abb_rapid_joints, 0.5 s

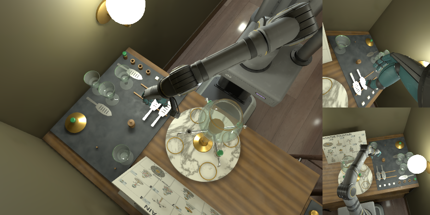R joints -25 31 -54 88 3 54 47, 509 -174 303, -9 15 -99, 35 -92 -17, 40, tips 13 13 104, 20 66 105, 5 65 105. Torso joints 587. Base. Camera 728 11 1044, -27 -21 -94, -60 80 0
MoveAbsJ [-25.4,30.6,-53.5,88.4,3.4,54.5,47.1], vmax, fine, tool0;
g_MoveTo 40.2;
Set_thumb [12.9,12.9,104.5];
Set_index [19.6,66.0,105.3];
Set_middle [4.9,65.3,104.8];
Set_torso [586.6];
Set_base [0.0,0.0,0.0];

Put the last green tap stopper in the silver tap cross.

MoveAbsJ [-17.9,35.7,-60.0,100.8,8.2,41.3,57.8], vmax, fine, tool0;
g_MoveTo 40.4;
Set_thumb [13.1,12.7,104.5];
Set_middle [4.9,65.4,104.7];
